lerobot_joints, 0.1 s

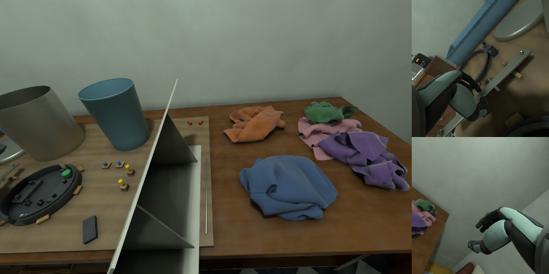R joints 90 133 -57 94 140 -52 3, 474 -549 1168, 50 0 -87, 87 -1 50, 30, tips 13 18 104, 18 61 105, 3 61 105. L joints 81 123 -99 87 96 -77 124, 304 758 846, -1 4 -100, 32 -95 -4, 7, tips 15 -27 89, 15 -55 92, 5 -37 53. Torso joints 125. Base. Camera 237 25 1236, 73 24 -65, 25 -96 -8
{"right_j1.pos": 90.0, "right_j2.pos": 133.3, "right_j3.pos": -57.1, "right_j4.pos": 94.0, "right_j5.pos": 139.6, "right_j6.pos": -51.7, "right_j7.pos": 3.3, "right_grip.pos": 37, "right_thumb_x.pos": 12.6, "right_thumb_y.pos": 18.3, "right_thumb_z.pos": 104.1, "right_index_x.pos": 17.7, "right_index_y.pos": 60.6, "right_index_z.pos": 105.1, "right_middle_x.pos": 3.0, "right_middle_y.pos": 60.9, "right_middle_z.pos": 105.0, "left_j1.pos": 81.5, "left_j2.pos": 122.6, "left_j3.pos": -98.9, "left_j4.pos": 86.9, "left_j5.pos": 95.5, "left_j6.pos": -77.4, "left_j7.pos": 124.5, "left_grip.pos": 9, "left_thumb_x.pos": 15.5, "left_thumb_y.pos": -26.8, "left_thumb_z.pos": 89.0, "left_index_x.pos": 14.6, "left_index_y.pos": -55.2, "left_index_z.pos": 91.5, "left_middle_x.pos": 5.3, "left_middle_y.pos": -37.4, "left_middle_z.pos": 53.4, "t1.pos": 124.9, "forward.pos": 0.0, "left.pos": 0.0, "turn_left.pos": 0.0}

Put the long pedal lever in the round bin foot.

{"right_j1.pos": 90.1, "right_j2.pos": 133.3, "right_j3.pos": -57.4, "right_j4.pos": 94.1, "right_j5.pos": 139.6, "right_j6.pos": -51.5, "right_j7.pos": 3.1, "right_grip.pos": 37, "right_thumb_x.pos": 12.6, "right_thumb_y.pos": 18.0, "right_thumb_z.pos": 104.1, "right_index_x.pos": 17.7, "right_index_y.pos": 59.8, "right_index_z.pos": 105.1, "right_middle_x.pos": 3.0, "right_middle_y.pos": 60.1, "right_middle_z.pos": 104.9, "left_j1.pos": 85.3, "left_j2.pos": 125.8, "left_j3.pos": -97.8, "left_j4.pos": 88.5, "left_j5.pos": 95.1, "left_j6.pos": -79.2, "left_j7.pos": 118.8, "left_grip.pos": 0, "left_thumb_x.pos": 15.4, "left_thumb_y.pos": -34.0, "left_thumb_z.pos": 86.3, "left_index_x.pos": 16.5, "left_index_y.pos": -45.2, "left_index_z.pos": 86.2, "left_middle_x.pos": 5.3, "left_middle_y.pos": -37.7, "left_middle_z.pos": 53.3, "t1.pos": 125.6, "forward.pos": 0.0, "left.pos": 0.0, "turn_left.pos": 0.0}
